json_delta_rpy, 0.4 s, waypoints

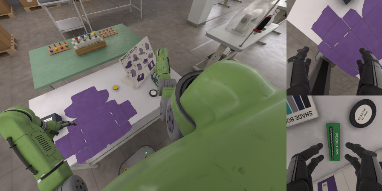R 512 -559 67, 0 0 -100, 24 97 0, 59, tips 18 -37 147, 18 38 147, -18 37 147, -18 -38 147. L 448 211 192, 0 0 -100, 62 -79 0, 126, tips 18 74 147, 18 -74 147, -18 -74 147, -18 74 147. Base. Head -39 57. Camera 88 -46 778, 42 -34 -84, -63 -78 0

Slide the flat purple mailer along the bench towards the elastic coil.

{"right": {"position": {"x": -0.7, "y": 0.3, "z": 1.8}, "thumb": {"thumb_x": 0.0, "thumb_y": 0.1, "thumb_z": 0.0}, "index": {"index_x": 0.0, "index_y": -0.4, "index_z": 0.0}, "middle": {"middle_x": 0.0, "middle_y": -0.4, "middle_z": 0.0}, "ring": {"ring_x": 0.0, "ring_y": 0.4, "ring_z": 0.0}}, "left": {"position": {"x": -0.2, "y": 0.1, "z": 0.1}, "rotation": {"roll": 0.1, "pitch": -0.4, "yaw": 0.1}}, "base": {"forward": -0.1, "left": 0.1, "turn_left": 0.0}}
